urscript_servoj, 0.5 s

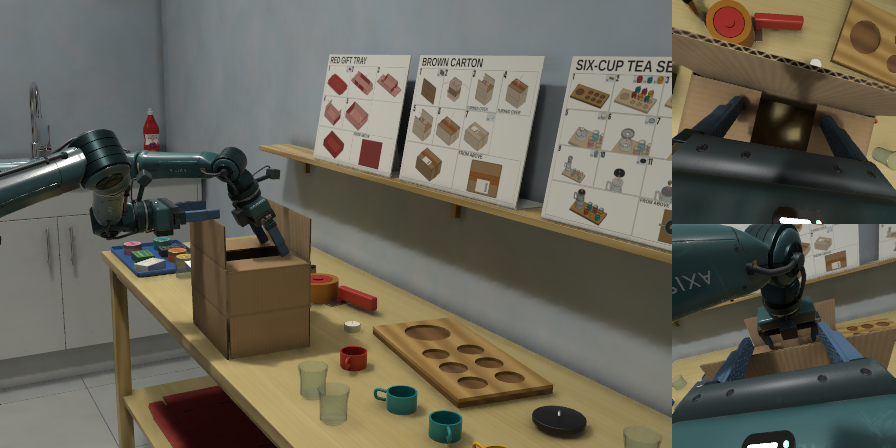R joints 109 -9 -120 92 -164 85 122, 567 115 293, 99 11 2, 11 -99 0, 90. L joints 93 10 -89 43 -109 73 44, 715 130 204, 46 8 -88, 14 -99 -2, 110. Torso joints 360. Base. Camera 286 -1507 616, 33 92 -21, 94 -33 1
servoj([1.8959, -0.1490, -2.1009, 1.6107, -2.8617, 1.4820, 2.1370]) # right
rq_move(46) # right
servoj([1.6209, 0.1731, -1.5563, 0.7570, -1.8970, 1.2707, 0.7626]) # left
rq_move(1) # left
set_torso([0.360])
set_base([0.000, 0.000, 0.0000])

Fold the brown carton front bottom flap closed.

servoj([1.8856, -0.1452, -2.0918, 1.5526, -2.8204, 1.4019, 2.1020]) # right
servoj([1.6178, 0.1679, -1.5558, 0.7419, -1.8938, 1.2691, 0.7520]) # left
rq_move(0) # left
set_torso([0.359])
set_base([0.000, 0.000, 0.0004])
